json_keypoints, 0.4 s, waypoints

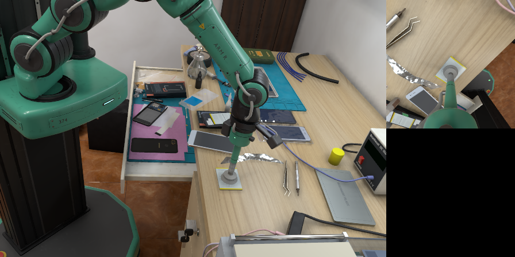R 490 233 121, -1 -1 -100, -4 -100 1, 40. Camera 771 -365 744, -46 66 -59, 76 64 11
{"arm": {"points": [490.9, 234.0, 240.7, 490.8, 263.1, 120.5, 488.6, 203.1, 120.9]}}

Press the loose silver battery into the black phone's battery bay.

{"arm": {"points": [490.1, 233.9, 230.8, 490.1, 263.3, 110.7, 488.0, 203.3, 111.0]}}
